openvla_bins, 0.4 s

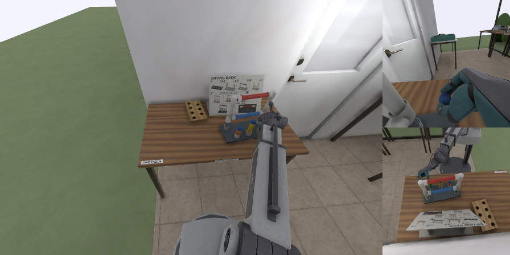R 540 -46 901, 13 -1 99, 98 15 -13, 22, tips 15 27 122, 23 63 123, 6 66 123, -8 29 64, -17 31 57. Base. Camera 776, 0 -67 -74

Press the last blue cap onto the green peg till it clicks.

109 123 120 128 126 125 21 128 128 128 128 128 128 128 128 128 128 128 128 128 128 128 128 128 128
